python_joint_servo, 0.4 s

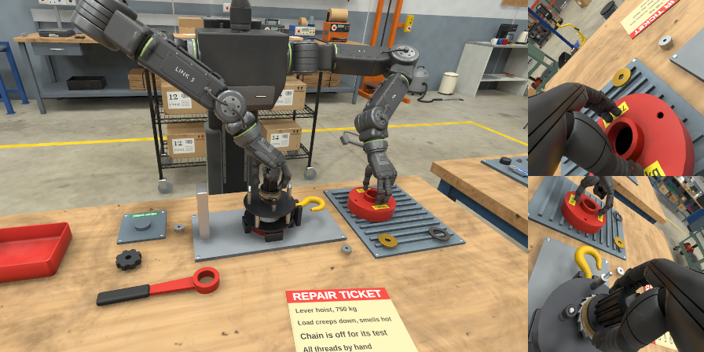R joints 117 25 -131 113 82 -22 31, 461 -4 139, -1 -2 -100, 47 88 -2, 44, tips 13 11 105, 20 68 106, 6 67 105, -8 34 54, -18 33 49. L joints 102 77 -129 126 36 -49 74, 450 302 65, 0 0 -100, -100 0 0, 59, tips 13 -4 105, 20 -75 106, 5 -75 105, -8 -34 56, -18 -33 50. Torso joints 705. Base. Camera 1068 -187 508, -84 23 -49, 25 97 4
right.servo_j([2.033, 0.443, -2.278, 1.980, 1.438, -0.385, 0.535])
right.gripper.move(0.044)
right.move_thumb(0.013, 0.011, 0.105)
right.move_index(0.020, 0.068, 0.106)
right.move_middle(0.006, 0.067, 0.105)
right.move_ring(-0.008, 0.034, 0.054)
right.move_little(-0.018, 0.033, 0.049)
left.servo_j([1.772, 1.341, -2.249, 2.203, 0.621, -0.848, 1.291])
left.gripper.move(0.059)
left.move_thumb(0.013, -0.004, 0.105)
left.move_index(0.020, -0.075, 0.106)
left.move_middle(0.005, -0.075, 0.105)
left.move_ring(-0.008, -0.034, 0.056)
left.move_little(-0.018, -0.033, 0.050)
torso.move(0.705)
base.move(0.000, 0.000, 0.000)

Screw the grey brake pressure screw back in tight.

right.servo_j([1.633, 0.515, -1.803, 1.658, 2.123, -0.921, -0.942])
right.move_ring(-0.009, 0.034, 0.057)
right.move_little(-0.018, 0.033, 0.050)
left.servo_j([1.771, 1.342, -2.250, 2.202, 0.619, -0.845, 1.291])
left.move_thumb(0.013, -0.003, 0.105)
left.move_middle(0.005, -0.075, 0.106)
left.move_ring(-0.008, -0.034, 0.055)
